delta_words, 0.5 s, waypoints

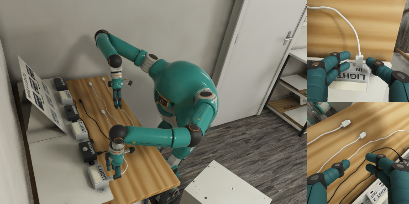R -80 824 1109, 18 91 -38, -4 -38 -92, 29, tips 0 -24 145, 12 22 147, -12 22 147. L -58 892 717, -5 100 6, 44 7 -89, 29, tips 0 24 145, 12 -22 147, -12 -23 147. Base. Camera 985, 7 57 82, 99 -13 0

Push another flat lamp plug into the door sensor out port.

R left 61 down 26 away 80 tipaway 21 cw 42 tipright 3t500500500i500500500m500500500 L right 25 up 36 away 37 ccw 15 tipleft 25 open 1t500499500i500500500m500500500 B500500500
